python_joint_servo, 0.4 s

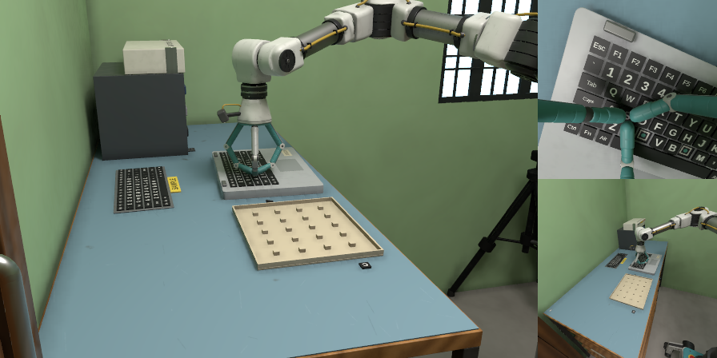R joints 117 60 -122 99 99 -75 133, 599 -411 7, 0 1 -100, -15 -99 -1, 6, tips 0 -9 168, 9 5 168, -8 4 168. Torso joints 283. Base. Camera 796 733 415, -19 -93 -33, -98 20 0
arm.servo_j([2.047, 1.050, -2.134, 1.725, 1.722, -1.314, 2.329])
arm.gripper.move(0.006)
arm.move_thumb(0.000, -0.009, 0.168)
arm.move_index(0.009, 0.005, 0.168)
arm.move_middle(-0.008, 0.004, 0.168)
torso.move(0.283)
base.move(0.000, 0.000, 0.000)

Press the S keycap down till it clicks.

arm.servo_j([2.035, 1.042, -2.163, 1.718, 1.719, -1.278, 2.357])
arm.gripper.move(0.000)
arm.move_thumb(0.000, -0.003, 0.168)
arm.move_index(0.003, 0.002, 0.167)
arm.move_middle(-0.002, 0.002, 0.168)
torso.move(0.284)
